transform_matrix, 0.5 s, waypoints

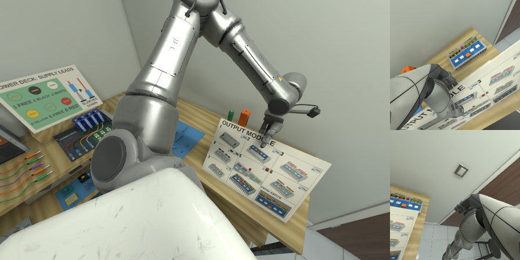R 560 -47 405, 0 0 -100, 100 0 0, 104, tips 9 -10 133, 25 112 135, 7 113 135, -11 113 131. L 503 248 242, -47 -23 -85, -77 -37 52, 44, tips 14 -21 134, 26 -81 135, 7 -81 135, -11 -44 71. Base. Head 63 45. Camera 93 74 659, 32 63 -70, 89 -46 0
right matrix: 0.000 1.000 -0.002 0.560 1.000 0.000 -0.002 -0.047 -0.002 -0.002 -1.000 0.405; gripper: 0.104; thumb: 0.009 -0.010 0.133; index: 0.025 0.112 0.135; middle: 0.007 0.113 0.135; ring: -0.011 0.113 0.131
left matrix: 0.436 -0.770 -0.466 0.503 -0.900 -0.371 -0.229 0.248 0.003 0.520 -0.854 0.242; gripper: 0.044; thumb: 0.014 -0.021 0.134; index: 0.026 -0.081 0.135; middle: 0.007 -0.081 0.135; ring: -0.011 -0.044 0.071
base: 0.000 0.000 0.000
head: 1.097 0.779

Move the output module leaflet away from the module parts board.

left matrix: 0.436 -0.770 -0.466 0.517 -0.900 -0.371 -0.229 0.254 0.003 0.520 -0.854 0.276; thumb: 0.013 -0.021 0.134; ring: -0.011 -0.044 0.072
